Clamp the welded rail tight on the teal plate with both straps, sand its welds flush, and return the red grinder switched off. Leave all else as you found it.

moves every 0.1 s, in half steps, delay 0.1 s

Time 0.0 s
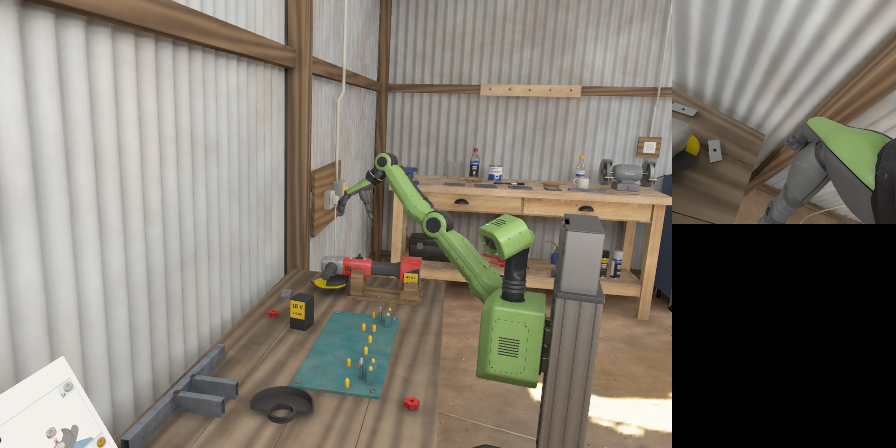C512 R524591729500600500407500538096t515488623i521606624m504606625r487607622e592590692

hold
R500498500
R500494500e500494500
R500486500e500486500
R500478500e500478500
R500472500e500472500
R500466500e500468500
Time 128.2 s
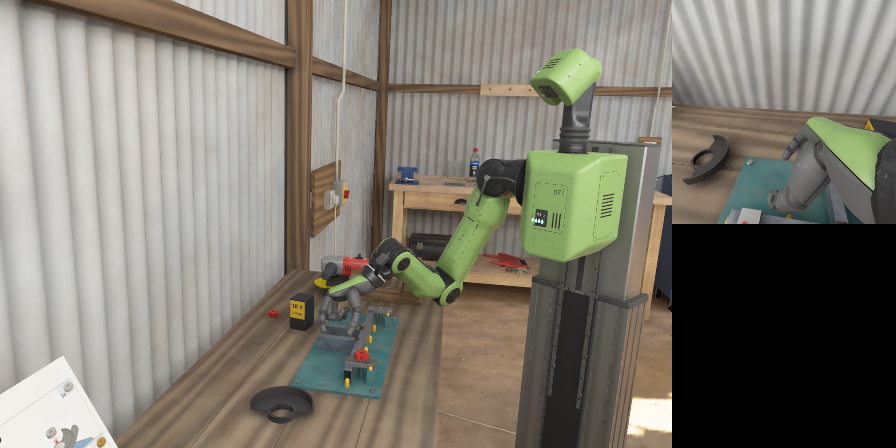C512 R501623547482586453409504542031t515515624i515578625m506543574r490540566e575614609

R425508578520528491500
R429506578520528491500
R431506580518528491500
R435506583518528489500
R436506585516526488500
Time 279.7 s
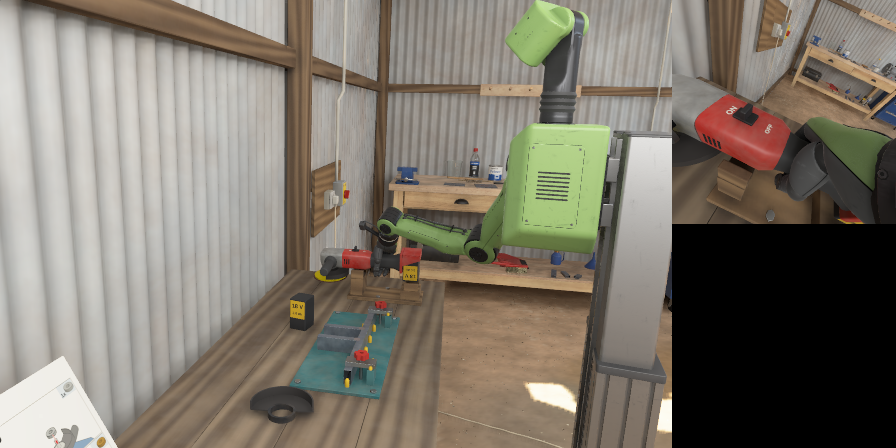C512 R540628672480598499525506597003t514537622i521560623m505550623r488558620e608586609

hold
hold
hold
hold
hold
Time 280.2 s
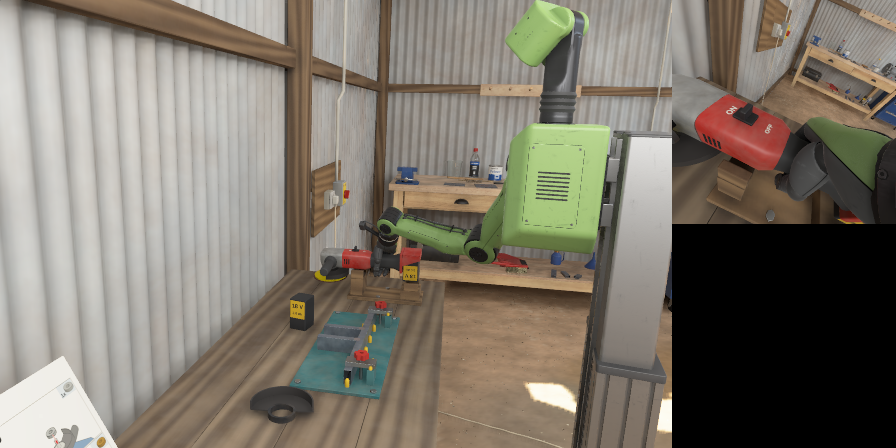C512 R540628672480598499525506597003t514537622i521560623m505550623r488558620e608586609

hold
hold
hold
hold
R498492493
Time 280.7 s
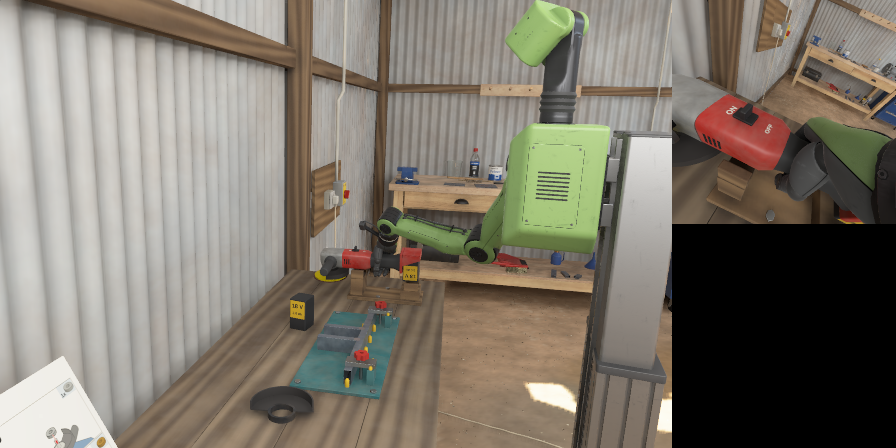C512 R540628672480598499525506597003t514537622i521560623m505550623r488558620e608586609

R499500494
R499508494
R498512493498500506500
R496510492
R498504493
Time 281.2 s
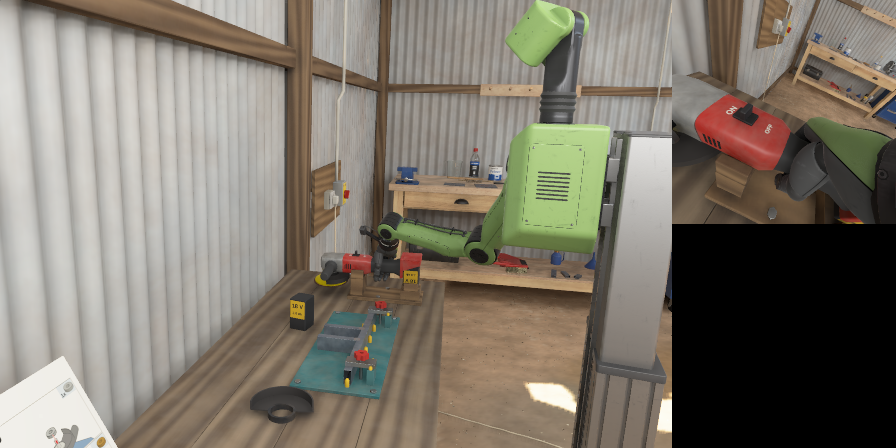C512 R540633672479598498525507597004t514537622i521560623m505550623r488558620e607587608

R497500495
R497500495501498506500
R498498493
hold
hold
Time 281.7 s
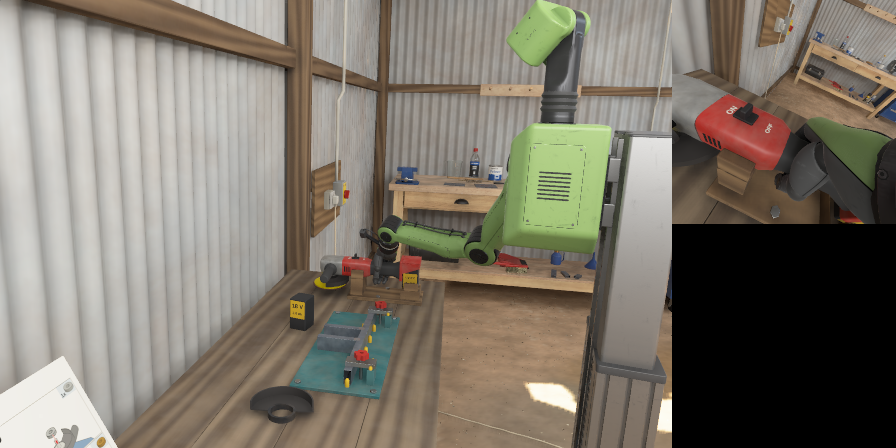C512 R539634672479598498524507597003t515537622i521560623m505550623r488558620e607587608

hold
hold
hold
hold
hold
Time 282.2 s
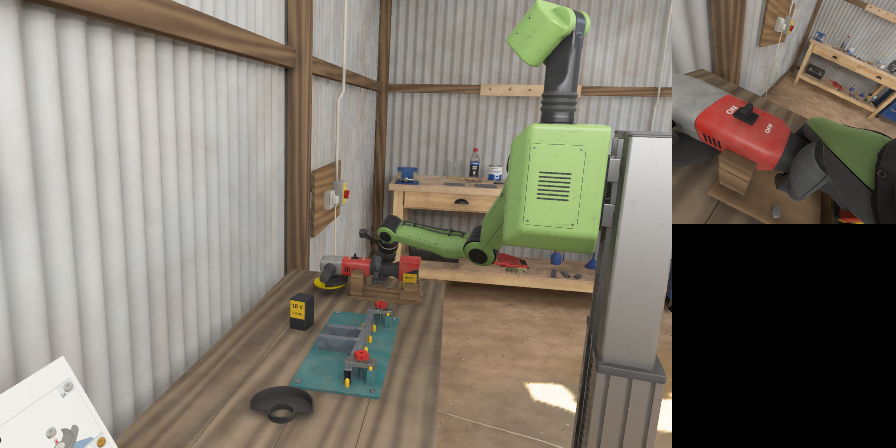C512 R539634672479598497524508597003t515537622i521560623m505550623r488558620e607587608

hold
hold
hold
hold
hold
